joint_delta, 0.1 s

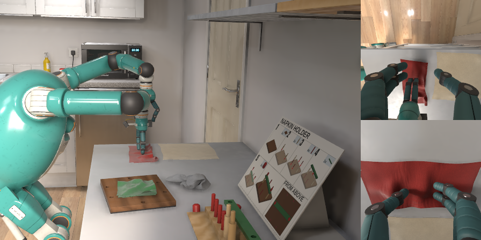R joints 114 46 -80 104 90 -84 -8, 473 -28 24, 1 0 -100, -1 100 0, 50, tips 0 -34 146, 12 33 147, -12 33 147. L joints 132 60 -89 101 -72 84 64, 504 107 133, 0 0 -100, 100 -7 0, 54, tips 0 36 145, 12 -35 147, -12 -35 147. Torso joints 358. Base. Camera 305 -1797 559, 19 96 -22, 98 -18 3

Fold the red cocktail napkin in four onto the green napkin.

R503504497520485501519501t500500500i500500500m500500500 L488478509475491503413509t500505500i500495500m500495500 B500500500
